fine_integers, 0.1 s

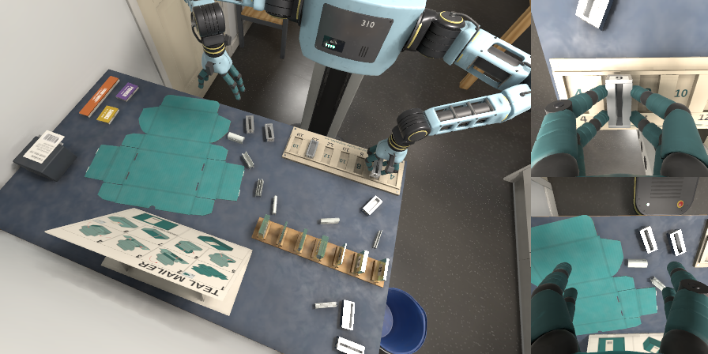R 332 -340 202, 0 0 -100, 0 100 0, 112, tips 19 -66 131, 19 66 131, -19 66 131, -19 -66 131. L 348 230 65, 1 -1 -100, -2 -100 1, 24, tips 19 19 130, 19 -21 130, -19 -20 131, -19 20 130. Base. Camera 875 3 830, -41 -14 -90, -35 94 2
33217,-33965,20156,-1,-31398,-26,11170,1857,-6587,13115,1857,6577,13118,-1857,6575,13119,-1857,-6572,13121,34812,23042,6507,31333,-293,168,2374,1858,1933,13019,1857,-2061,13049,-1857,-2000,13055,-1857,2004,13021,0,0,0

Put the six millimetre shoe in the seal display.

33240,-33983,20136,-1,-31406,-13,11170,1857,-6583,13117,1857,6567,13123,-1857,6567,13123,-1857,-6567,13123,34071,24299,5468,31422,-71,37,902,1856,81,12295,1857,712,11786,-1857,746,11792,-1857,-649,11795,5,-9,-2
